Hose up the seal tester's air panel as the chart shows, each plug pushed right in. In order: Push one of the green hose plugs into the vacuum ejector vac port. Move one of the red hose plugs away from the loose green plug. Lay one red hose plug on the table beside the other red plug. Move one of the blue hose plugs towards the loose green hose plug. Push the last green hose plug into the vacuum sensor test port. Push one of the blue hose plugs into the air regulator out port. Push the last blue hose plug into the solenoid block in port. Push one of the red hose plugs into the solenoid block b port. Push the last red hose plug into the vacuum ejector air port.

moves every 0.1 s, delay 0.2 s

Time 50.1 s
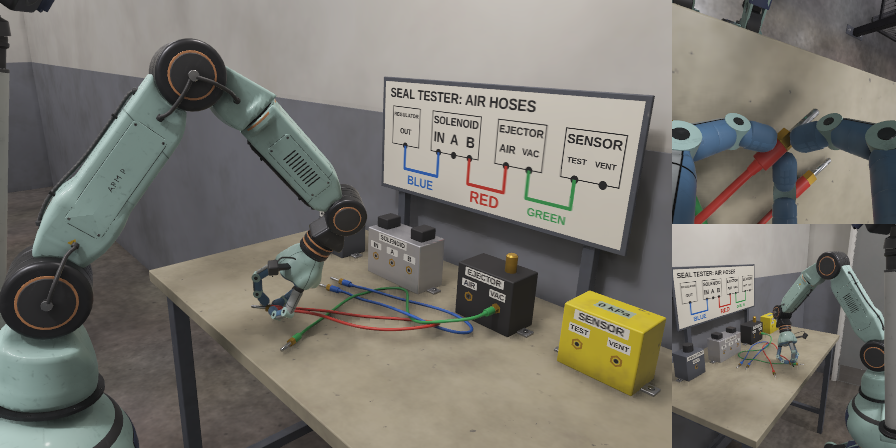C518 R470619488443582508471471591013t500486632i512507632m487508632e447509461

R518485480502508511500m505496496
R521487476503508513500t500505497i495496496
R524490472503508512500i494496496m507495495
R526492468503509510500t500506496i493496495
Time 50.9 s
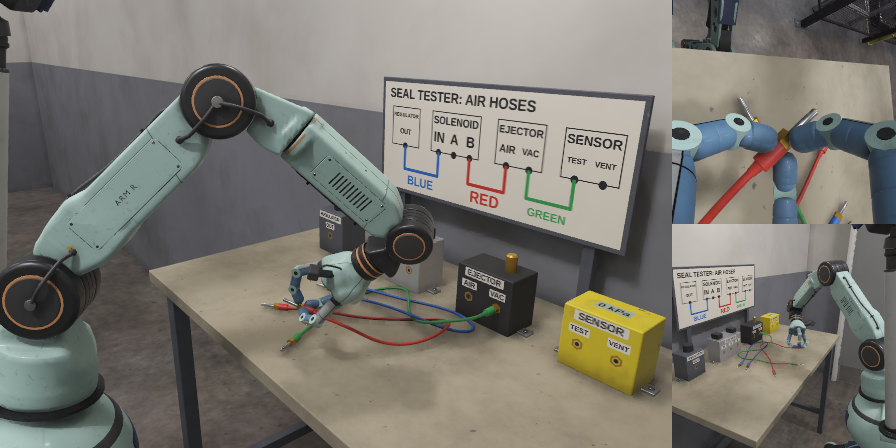C518 R486609469429565527501462592013t500486632i512506632m487508632e461518449

R527506467497509494500
R523508471494508491500
R520511474493508489500
R518514478493507489500
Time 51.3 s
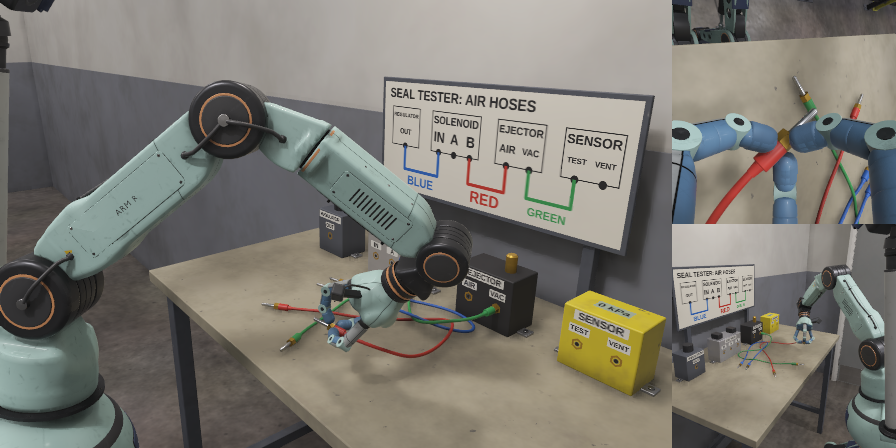C518 R502611452438569536514464592013t500486632i512506632m487508632e467523439

R516517481494507491500m507494494
R513519484495506493500
R509519488497505496500
R506518493499503499500
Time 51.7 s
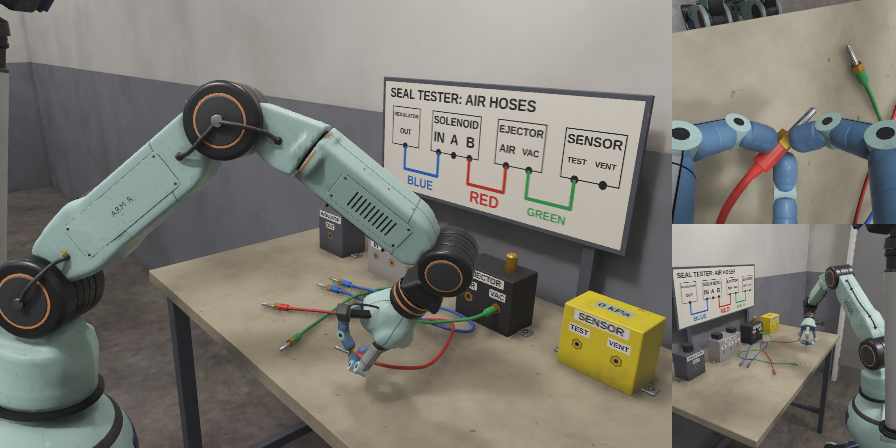C518 R510618442452580536520470593012t500486632i512506632m487508632e467523435

R504516496500502500500t500505497i495498497m506494495
R501513498i496499498m504495496
R500510499t500504497
R500506500499500499500
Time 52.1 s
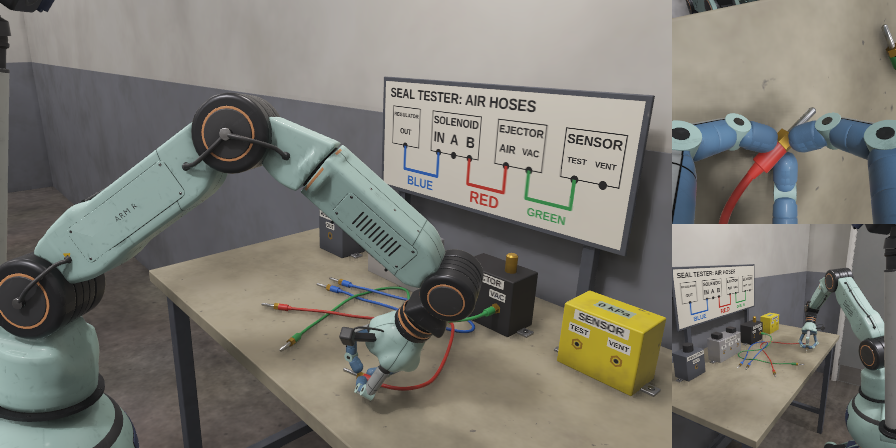C518 R512626439455581537523471593012t500486632i512506632m487508632e470526432

Rt500504498
hold
R500500500
hold
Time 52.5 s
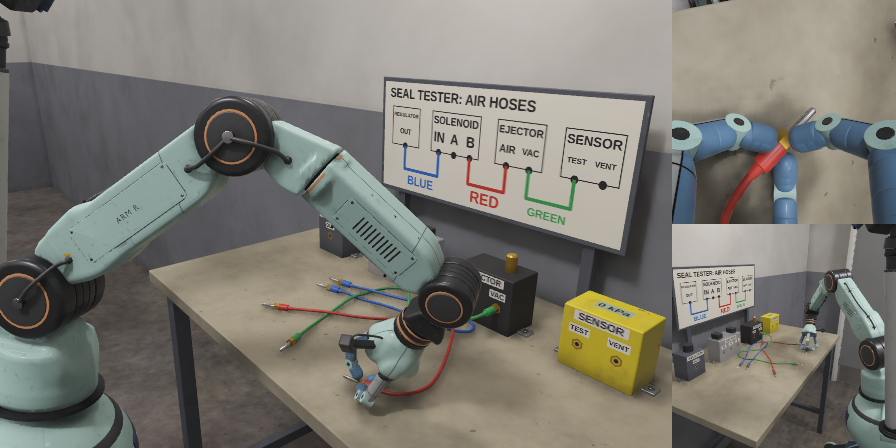C518 R512628439456582536523472593012t500486632i512506632m487508632e471527432

Rt500503498i497499499m503496497
Rt500501499i499500499m501499499
Rt500499500i501501500m499501500
Rt500496500i503502500m497502500
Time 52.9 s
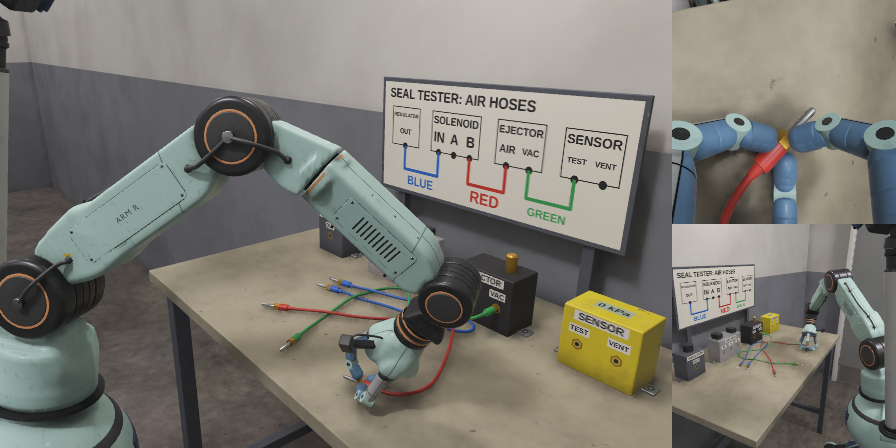C518 R512628439456582536523472593012t500486632i512506632m487508632e471527432

Rt500495500i505503500m495502500
Rt500492500i507504500m492503500
Rt500492501i506504501m492502501
Rt500495500m495501500
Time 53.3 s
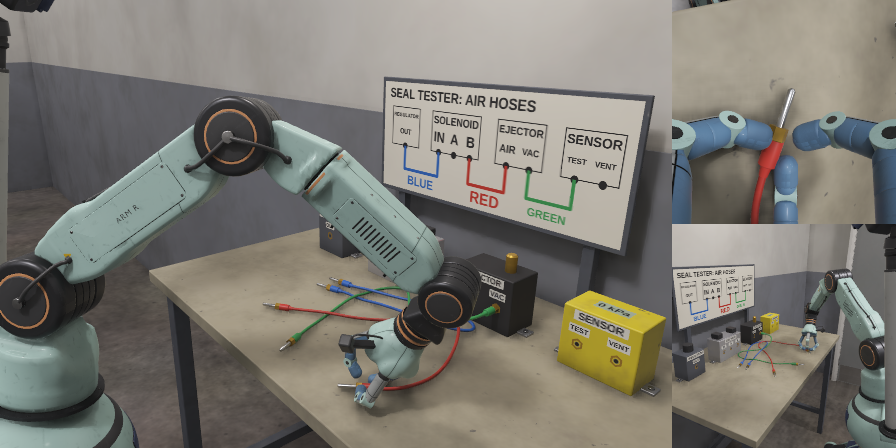C518 R512628439456582536523472593019t500482632i514507632m485511632e471527432

Rt500499500m500499500
Rt500502500
hold
hold
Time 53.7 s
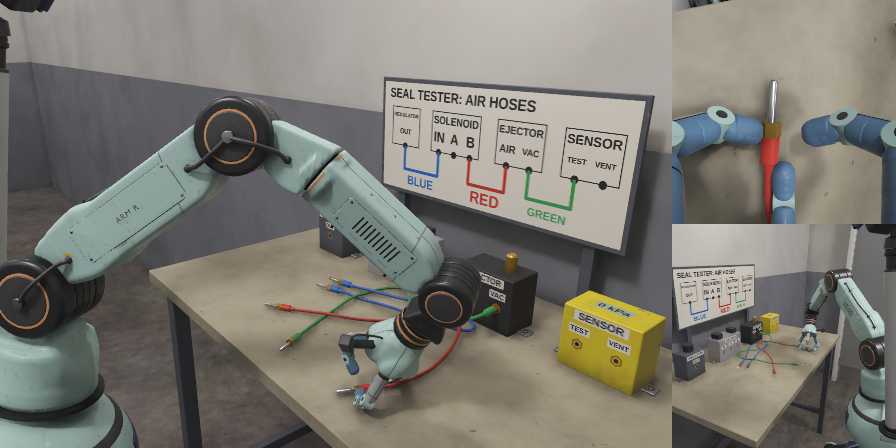C518 R512628439456582536523472593032t500475632i520511632m479512632e471527432

hold
hold
R500496500
R500491501501499501500t500498500i502502500m498501500
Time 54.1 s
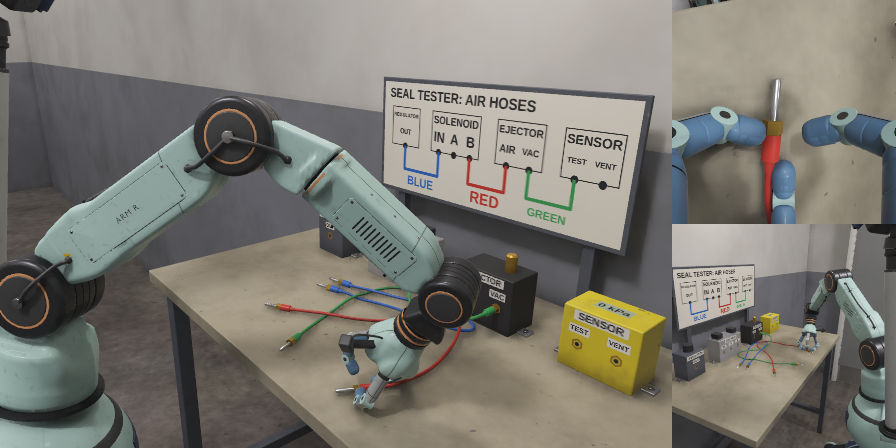C518 R512628439456582536523472593030t500477633i520511633m480511632e471527432

R498484503502497502500
R497477507503496504500t500494500i505503500m495503500
R494474515506496508500t500491501i508504501m493505501
R491473522508495512500t500495500i504502500m496503500
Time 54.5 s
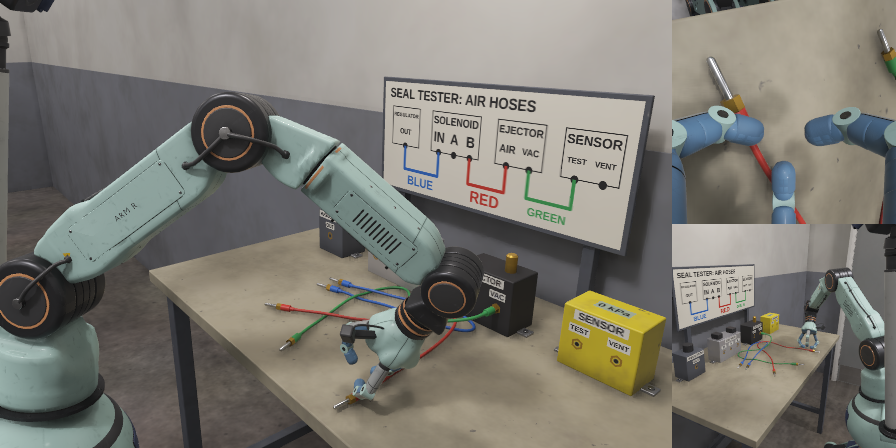C518 R511623440453580536521470593034t500475633i521513633m478512632e470526433

R489473527509495513500t500494505i509505510m491505510
R487474530509495513500t500496505i506503506m494503506
R484480534508495512500t500488512i511507512m489506512
R482486538506494509500t500489509i508505507m492505507
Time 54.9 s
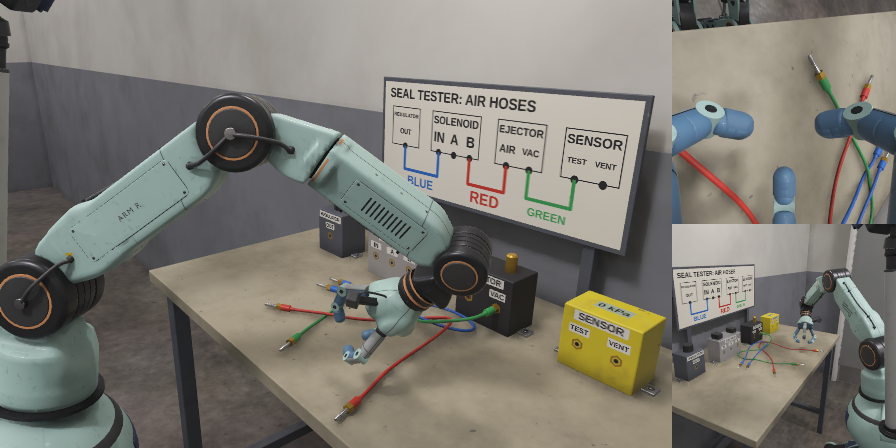C518 R507610450438567541520464591053t500467636i530517638m470517638e470527435

R480492544504494505500t500492506
R478497547502494502500
R477499548501494501500
R478501548500495500500
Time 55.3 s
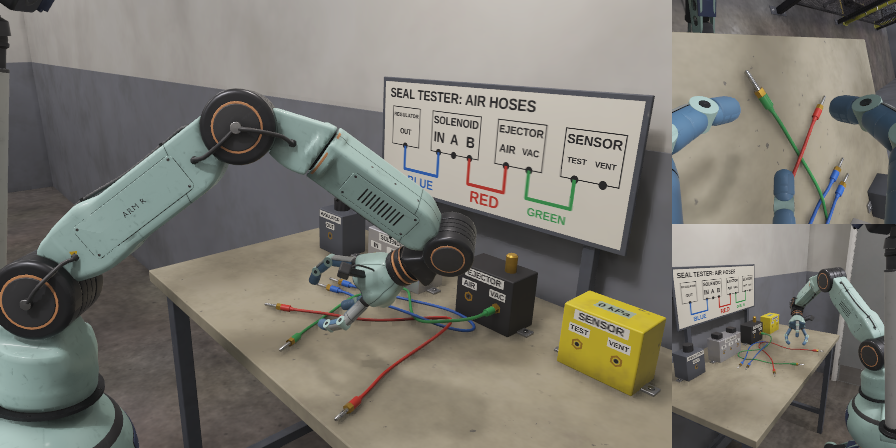C518 R499605465428558539517459590074t500456646i539523646m461523646e469526443

R479503546499495496500t500499500
R478506545497494493500
R479510542496495490500
R482513539496495488500
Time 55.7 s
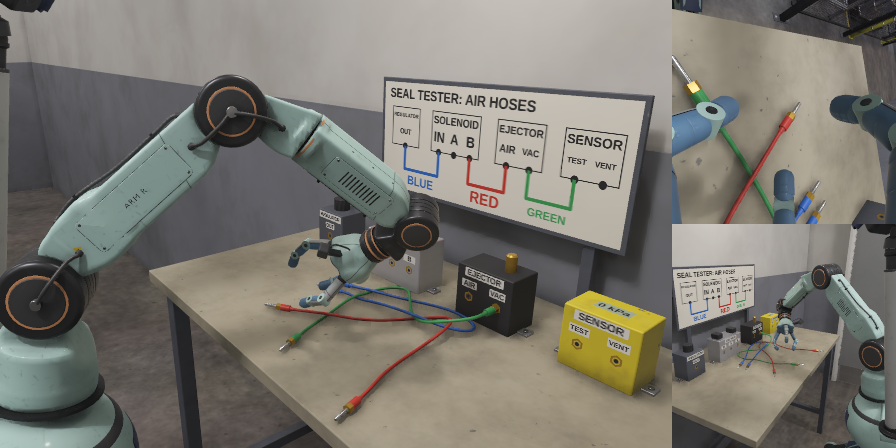C518 R489605486426559533508460591075t500455646i540523647m460523646e464522454

R486516530496495489500
R490518520498495492500
R495515511499496496500
R499510503
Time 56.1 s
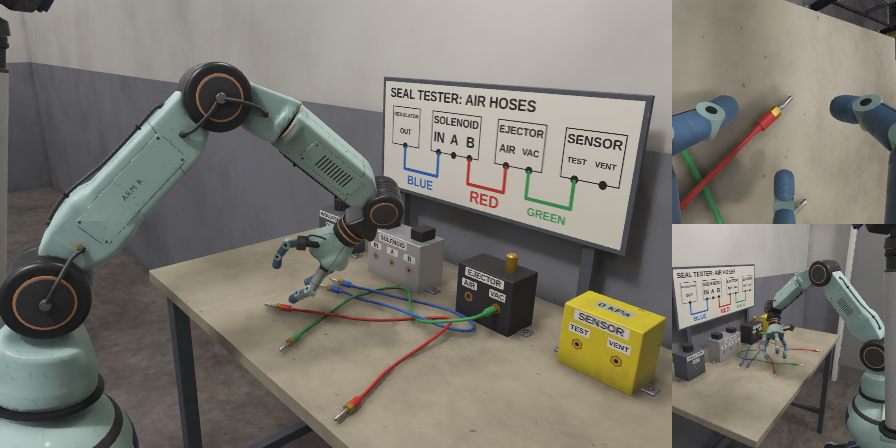C518 R481612503435573521493466594076t500454646i540523647m460523646e456517463

R500506500
hold
hold
hold
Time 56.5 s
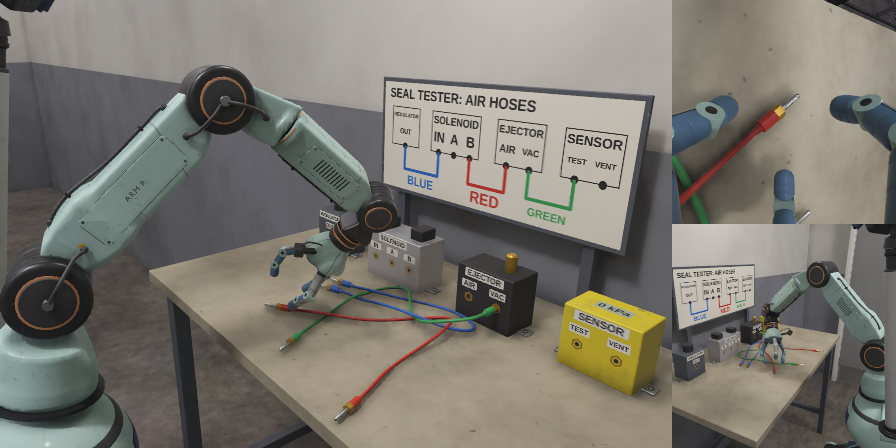C518 R480616505436574519490467594076t500454646i540523647m460523646e456519466

hold
hold
hold
hold
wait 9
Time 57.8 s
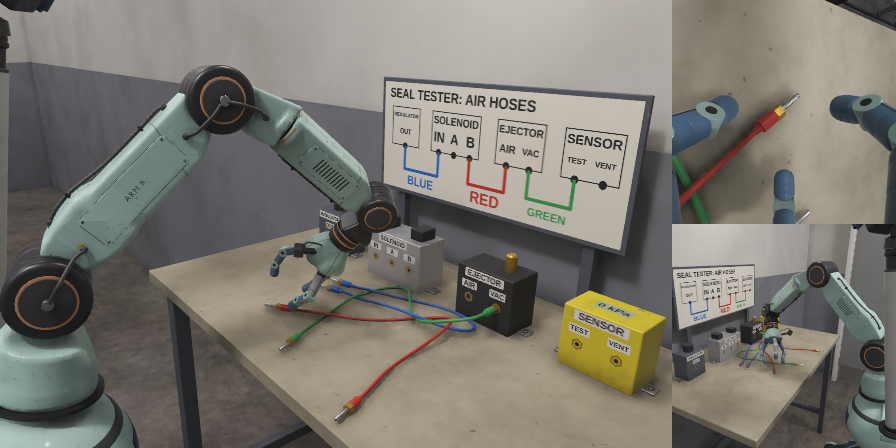C518 R480616505436574519490466594076t500454646i540523647m460523646e456519466

hold
hold
hold
hold
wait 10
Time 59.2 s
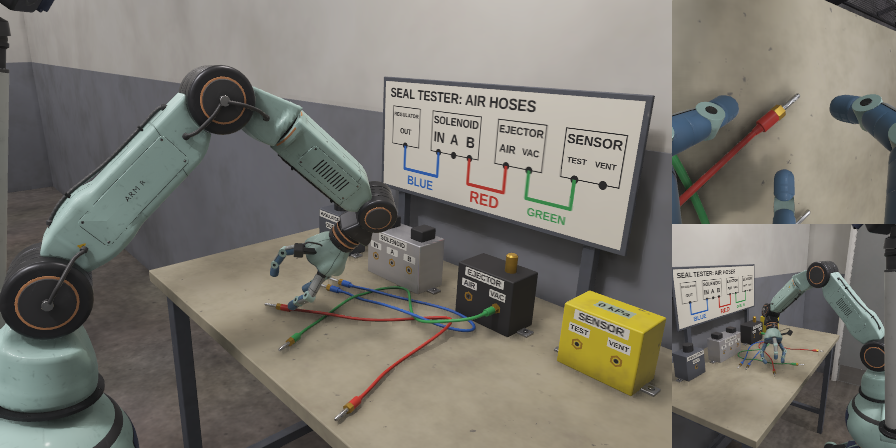C518 R480616505436574519490466594076t500454646i540523647m460523646e456519466

hold
hold
hold
hold
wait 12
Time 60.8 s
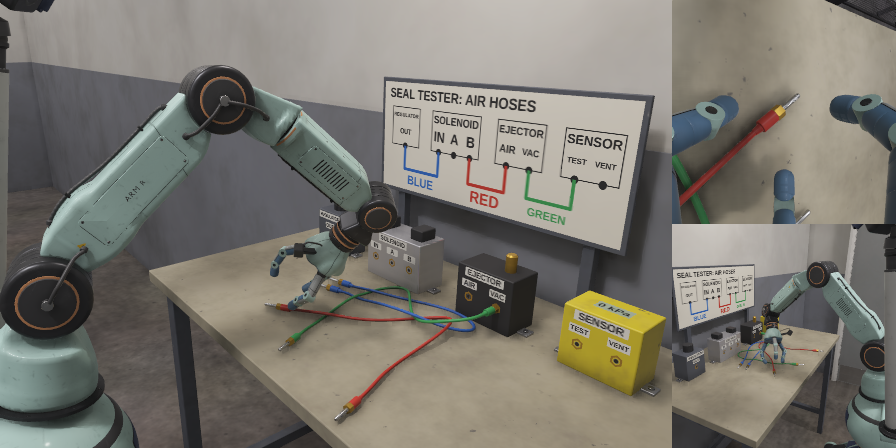C518 R480616505436574519490466594076t500454646i540523647m460523646e456519466

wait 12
R499502501500500499500t500506496i494496494m506496494
R496505502499501498500t500510492i490494489m510494489
R493508503499502497500t500513487i489493487m511493487
R491511504499503495500t500512490i490494491m510494491
R490513504498503494500i491495496m510495496
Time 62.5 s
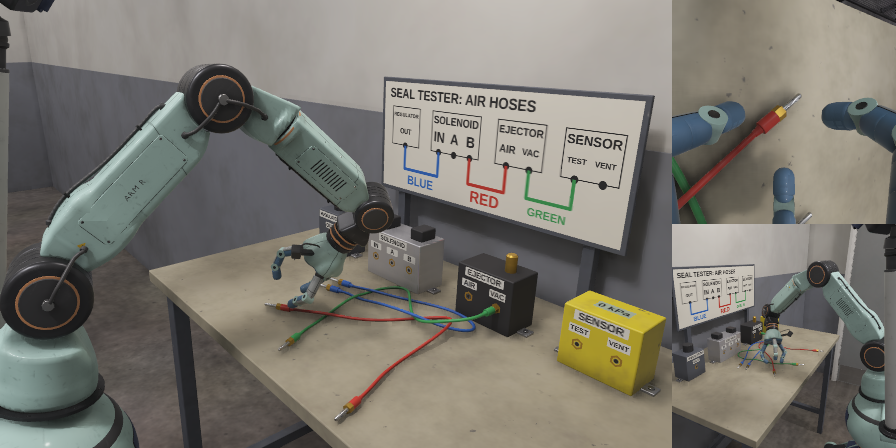C518 R479618506437576520490467594058t500462641i532518639m469518639e456518466

R490514504498503494500i491495499m509495499
R492514503499502496500t500502500i495497500m504498500
R494512503499501497500t500504500i496498500m504498500
R496512502t500506500
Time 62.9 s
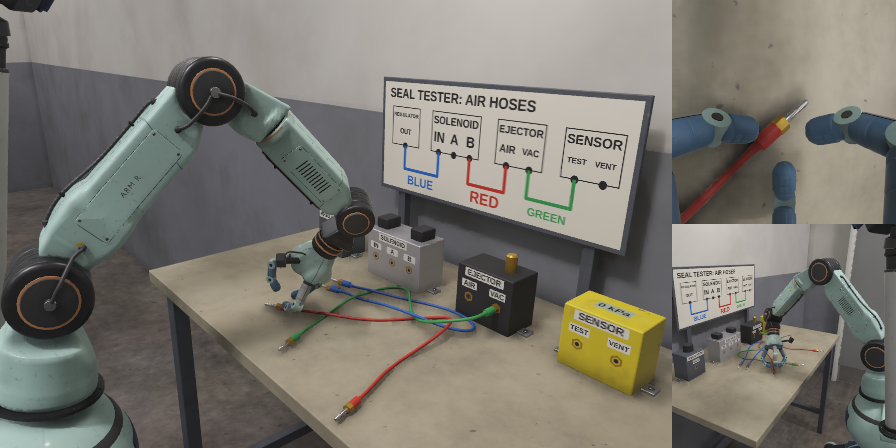C518 R475624507445581520492470595034t500472633i521512633m480512633e452516466

R498510501t500503500m500499500
R498508500t500503499i497498498m502498498
R499505500t500503500i499500500m501499500
R499505501t500501500i497498499m503499499
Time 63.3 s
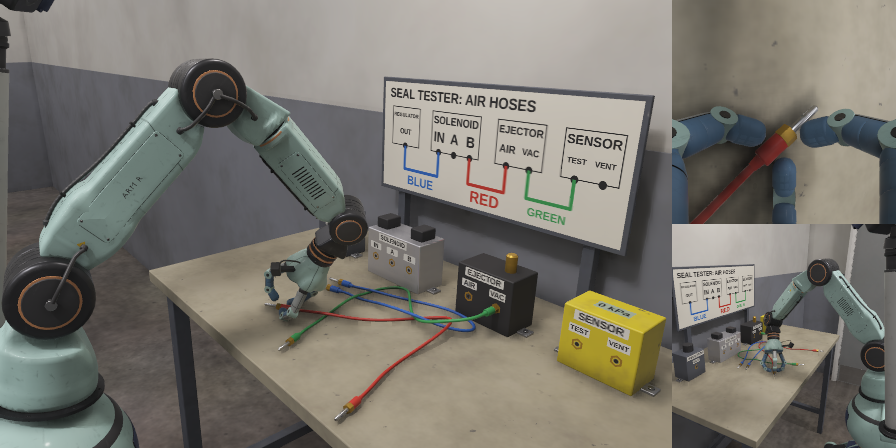C518 R473629508446582520492471595027t500477632i518511633m481511633e452516468

Rt500503499i495497498m505497498
Rt500504498i492495496m507496496
Rt500505499m506496497
R499501501m505497498
